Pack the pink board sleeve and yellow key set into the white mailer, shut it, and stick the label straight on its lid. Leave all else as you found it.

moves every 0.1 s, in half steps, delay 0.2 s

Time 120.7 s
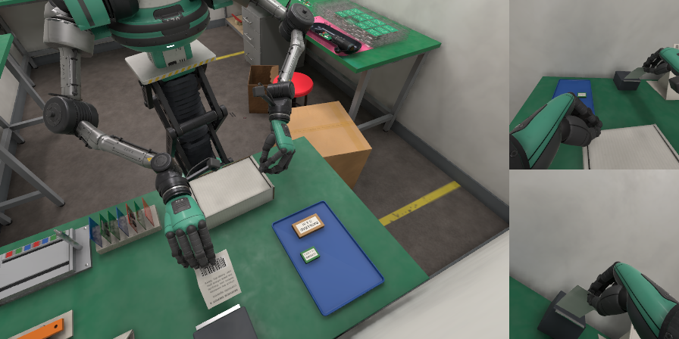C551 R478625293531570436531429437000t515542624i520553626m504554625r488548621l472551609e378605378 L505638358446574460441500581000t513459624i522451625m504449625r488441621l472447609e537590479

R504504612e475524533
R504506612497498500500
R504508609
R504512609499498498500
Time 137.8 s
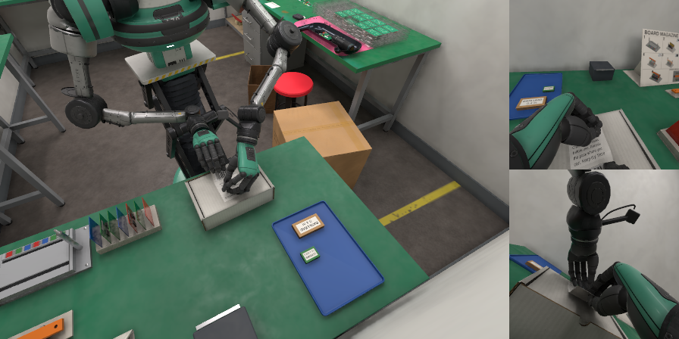C551 R475648368533564431526423441000t514541624i520553625m503554625r488549621l472551609e367623409 L478650350441574469453500588000t513459624i522451625m504449625r488441621l472447609e526598465

Rt500493500i500506500m500506500r500508500l500505500
Rt500487500i500510500m500509500r500513500l500512500
Rt501486500i500509500r500512500l500510500
Rt501489500i501506500r499508501l500507500
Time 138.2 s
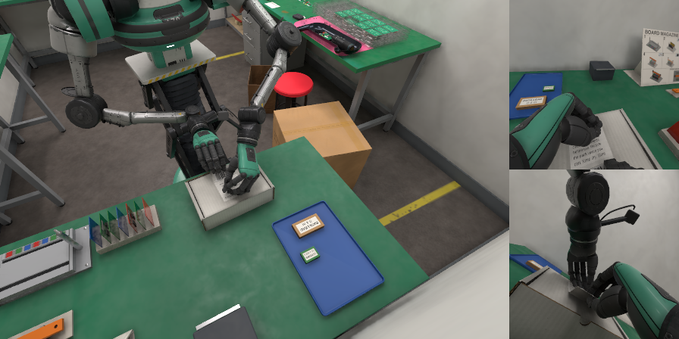C551 R475648368533564431526423441004t514538624i520556625m503558625r488553621l472555609e367623409 L478650350441574468453500588000t513459624i522451625m504449625r488441621l473448609e526599465

Rt501493500l501505500
hold
R500498503t501499500r500501500
R498496504t501500501l500501500
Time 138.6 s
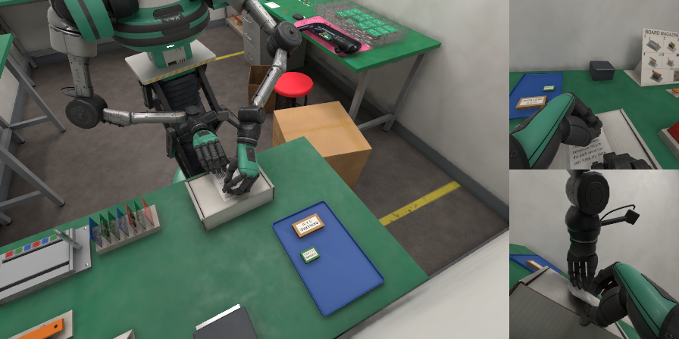C551 R475648368533564431526423441026t515524624i521565625m503565625r487565622l472565609e367623408 L478650349441574468453500588000t513459624i522451625m504449625r488441621l473448609e526599465

R496496508t500502501
R495496509t500502501
R493496513t499503500
R492496516t499504500
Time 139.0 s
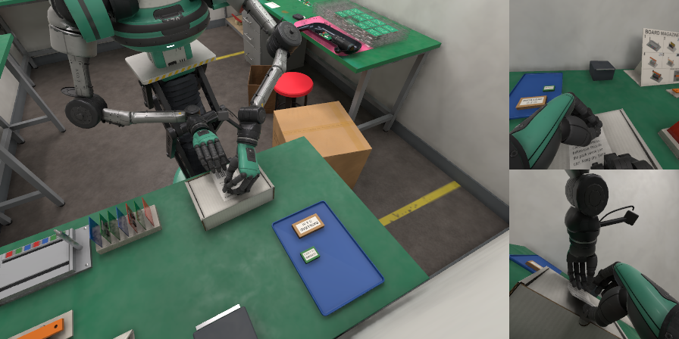C551 R474648368533564431526423441026t516524624i521565625m503565625r487566622l473568609e367623409 L478650350441574468453500588000t513459624i522451625m504449625r488442621l473448609e526599465

R489498521
R487498526e488496501
R485498527
R491498515
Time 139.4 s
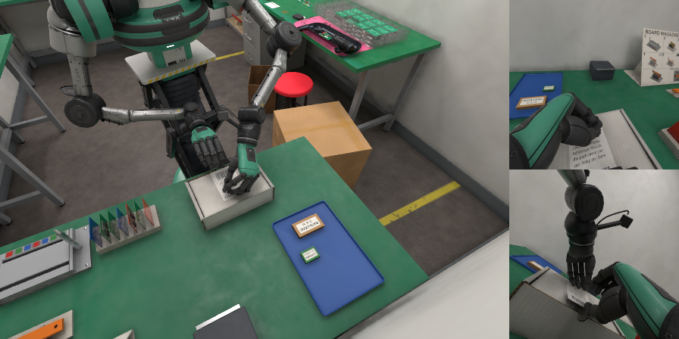C551 R473647372533564431526423441023t515527625i521565625m503565625r487566622l473568609e365623410 L478650350441574468453500588000t513459624i522451625m504449625r488442621l474448609e526599465

R497500505
hold
hold
hold
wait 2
